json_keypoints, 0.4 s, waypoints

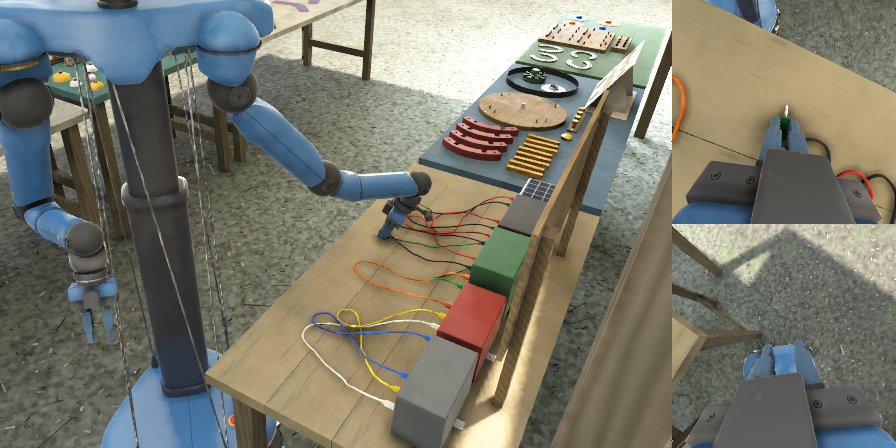R 310 -138 118, 40 0 -91, -1 -100 0, 30. L -56 670 17, -21 -34 -92, -85 53 0, 12. Base. Camera 1329 99 1079, -79 23 -57, 26 96 4
{"right": {"points": [261.3, -137.6, 227.9, 310.0, -113.2, 118.1, 309.6, -163.1, 118.2]}, "left": {"points": [-30.1, 710.7, 126.5, -69.3, 678.3, 16.6, -41.8, 661.3, 16.6]}, "base": [0.0, 0.0, 0.000]}

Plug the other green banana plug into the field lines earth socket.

{"right": {"points": [261.4, -137.1, 228.0, 310.2, -112.7, 118.2, 309.8, -162.7, 118.3]}, "left": {"points": [-6.3, 699.6, 184.1, -46.8, 672.2, 74.1, -32.1, 658.1, 74.0]}, "base": [-0.1, 0.0, 0.000]}
